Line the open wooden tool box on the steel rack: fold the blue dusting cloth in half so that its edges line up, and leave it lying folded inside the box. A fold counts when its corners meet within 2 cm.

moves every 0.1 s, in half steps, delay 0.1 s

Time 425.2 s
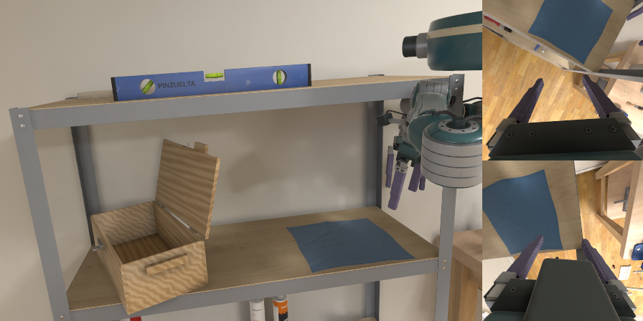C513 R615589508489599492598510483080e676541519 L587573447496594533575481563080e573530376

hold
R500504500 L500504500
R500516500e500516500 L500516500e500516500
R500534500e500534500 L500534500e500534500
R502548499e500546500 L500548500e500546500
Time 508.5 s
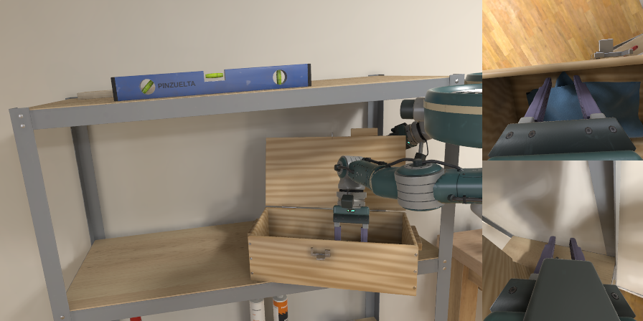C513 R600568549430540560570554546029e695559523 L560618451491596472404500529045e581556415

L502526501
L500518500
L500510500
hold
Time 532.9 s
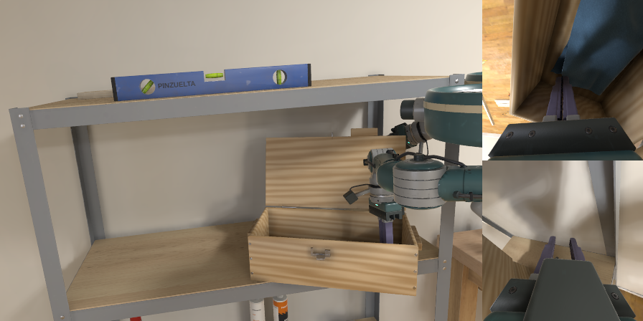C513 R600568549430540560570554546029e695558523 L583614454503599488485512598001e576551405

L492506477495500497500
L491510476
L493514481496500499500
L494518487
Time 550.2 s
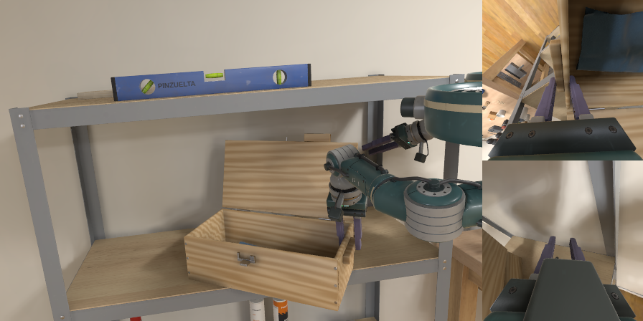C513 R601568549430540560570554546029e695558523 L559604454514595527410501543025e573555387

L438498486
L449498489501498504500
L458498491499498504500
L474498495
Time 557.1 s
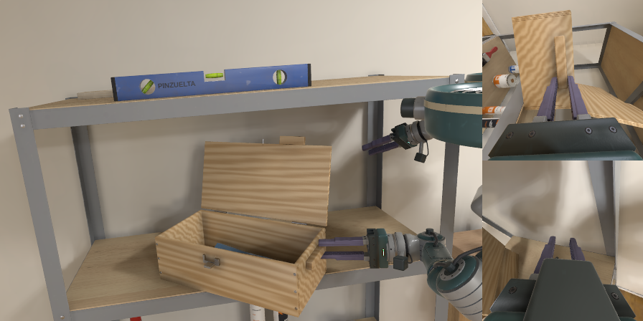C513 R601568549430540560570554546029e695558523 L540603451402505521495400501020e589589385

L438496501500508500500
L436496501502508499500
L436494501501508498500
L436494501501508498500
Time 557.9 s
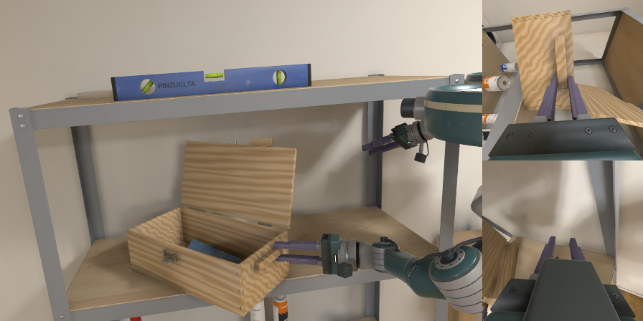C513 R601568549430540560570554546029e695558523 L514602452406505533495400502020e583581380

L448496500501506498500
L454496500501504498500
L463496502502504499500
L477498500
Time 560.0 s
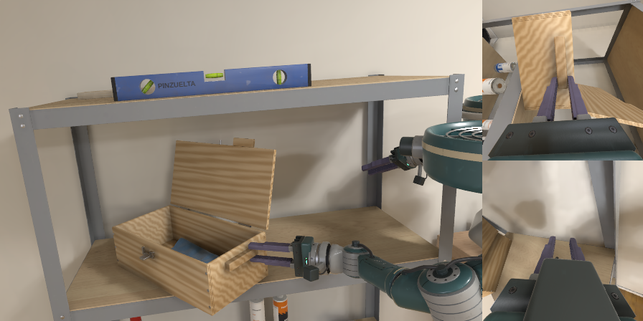C513 R601587549430540560570554546029e695576523 L501602452408506539495400502020e577587378

R498544501e500544500 L496494501e495524495
R498544501e500542500 Le495522497
R498542501e500540500 Le495522497
R500538500e500540500 Le495522497
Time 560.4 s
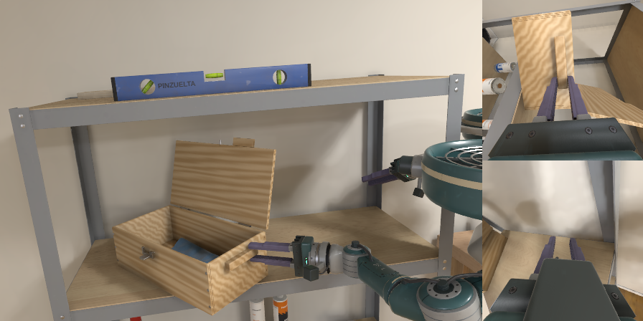C513 R601596549430540560570554546029e695585523 L501602452408506539495400502020e576592376

R500534500e500540500 Le496522499
R498532501e498536501 L498498501e496520499
R498528501e498532501 Le496520499
R498524501e498526501 Le496516501
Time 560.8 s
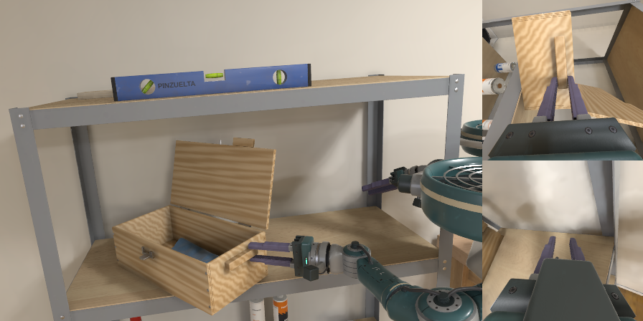C513 R601604549430540560570554546029e695593523 L501602452408506539495400502020e575597376

R500518500e500520500 Le497512503
R498512501e500512500
R498508501e500508500
hold
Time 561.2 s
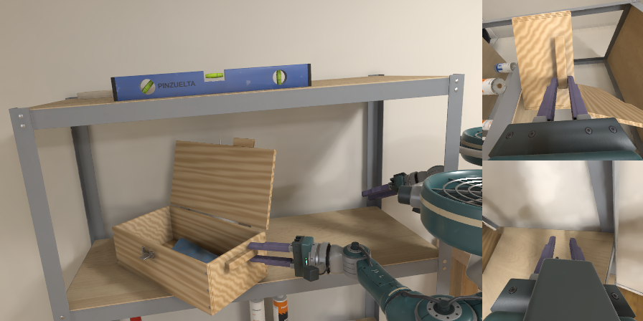C513 R601608549430540560571554546029e695598523 L501602452408506539495400502020e574600375

hold
hold
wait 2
Le498488499
hold
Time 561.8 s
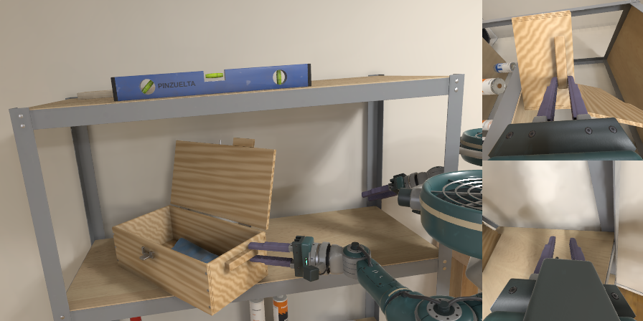C513 R601608549430540560570554546029e695598523 L501602452408505539495400502020e574600375

L492498500e497486503
L482500501499502498500e497492505
L467500501499504496500
L459500503499504496500
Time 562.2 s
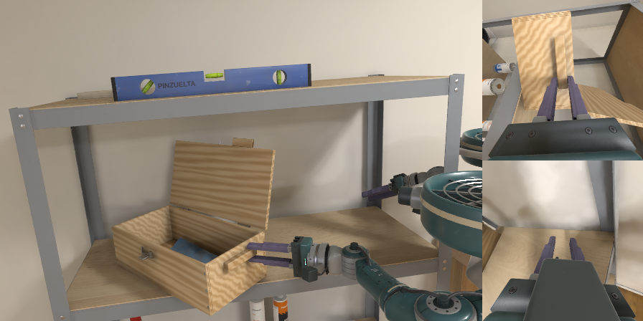C513 R601608549430540560570554546029e695598523 L500602452408505540495400502020e574598375

L455500502499504496500
L451500503501504496500
L449498502501506498500
L451498501501506498500
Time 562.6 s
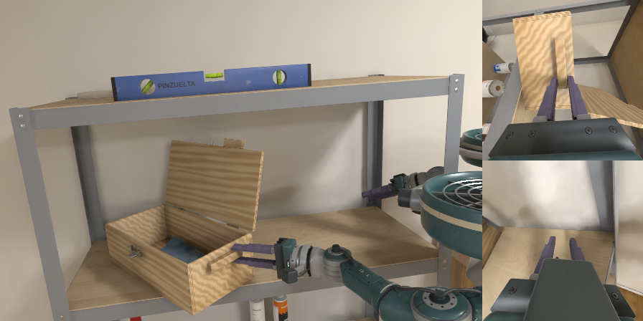C513 R601608549430540560570554546029e695598523 L491602452410507544494400503020e573597378

L452498501501504498500
L455498502501504498500
L457496502499504498500
L461498501
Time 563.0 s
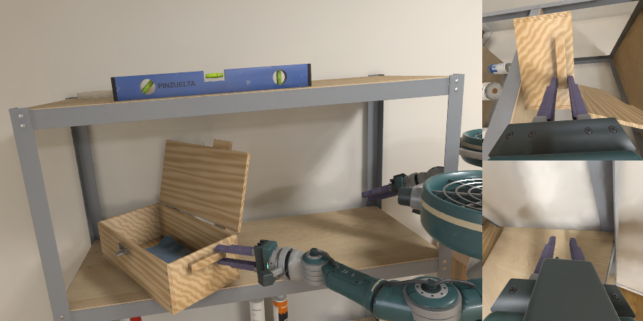C513 R601608549430540560570554546029e695598523 L481602453413507548494400503020e573596385

L466504503501502498500
L470510504501502496500
L477500500501502498500
L489496497e514490558
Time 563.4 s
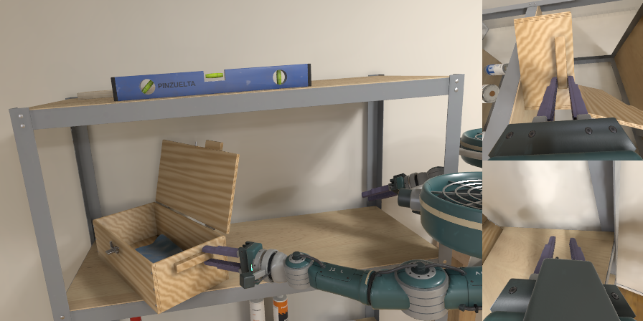C513 R600608549430540560570554546029e695598523 L474602453415507552494400503020e574594396

L495496497
hold
hold
L498500499500498500523
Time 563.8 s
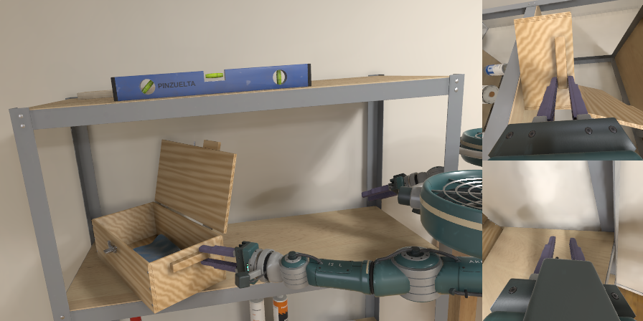C513 R601608549430540560570554546029e695598523 L472602453415507552494400504020e576593404

hold
hold
hold
hold
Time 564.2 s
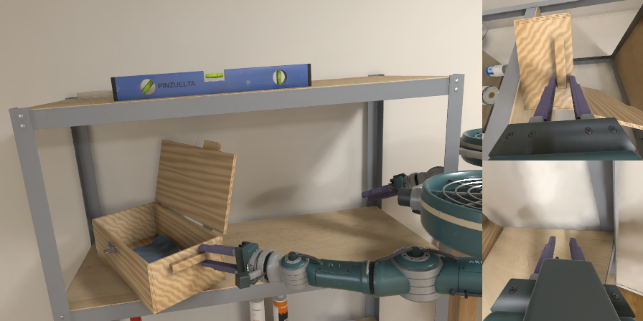C513 R600608549430540560570554546029e695598523 L472602453415507552494400504031e576593404

hold
L501504502e497502490
L504508499499500498500
L513502494
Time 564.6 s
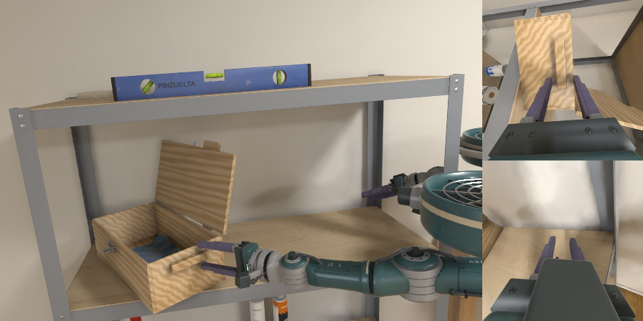C513 R600608549430540560570554546029e695598523 L472602452414507551494400503044e575593403

L520498488500500500500
L521496486e495518439
L521498488
L534498480
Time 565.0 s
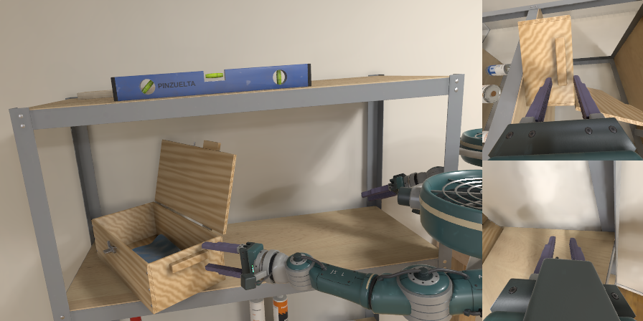C513 R600608549430540559570554546029e695598523 L475602451414507551494400503043e573595389

L552496469
L568494460
L577492456
L561494466
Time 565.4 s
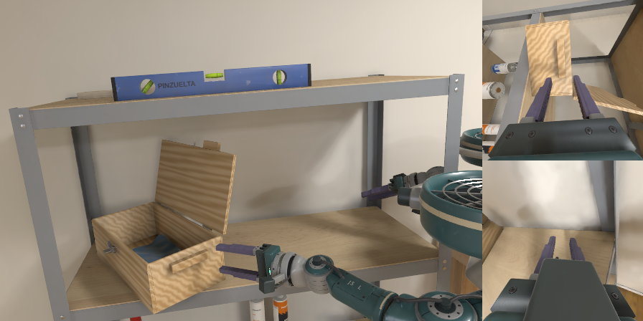C513 R600608549430540559570554546029e695598523 L485601444414507551493400503043e574598373

L529498484
hold
hold
L501500502
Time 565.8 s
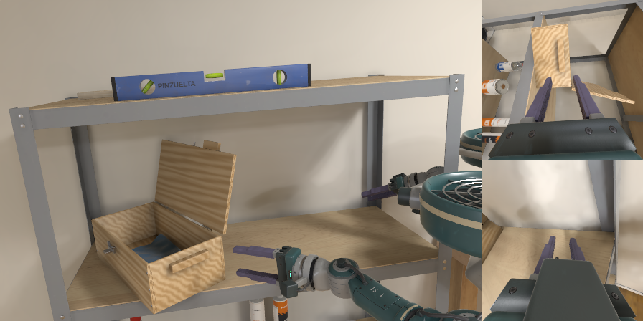C513 R600608549430540560570554546029e695598523 L493600440414507551493400503043e577598364

hold
hold
hold
hold
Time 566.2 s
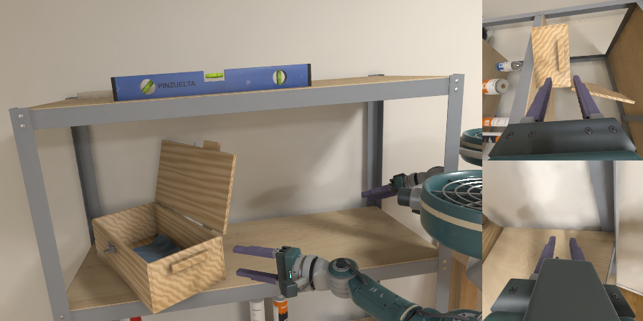C513 R600608549430540560570554546029e695598523 L493600440414507551493400503043e577598364

hold
hold
hold
hold
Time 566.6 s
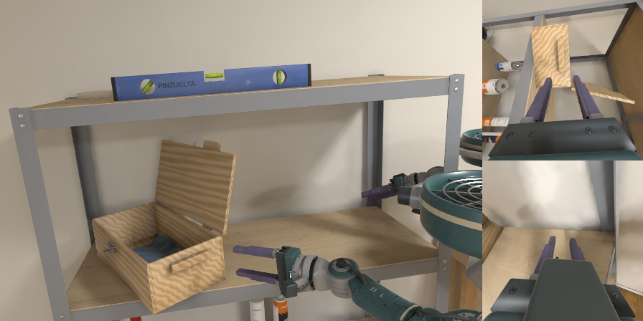C513 R600608549430540560570554546029e695598523 L493600440414507551493400503043e577598364

done
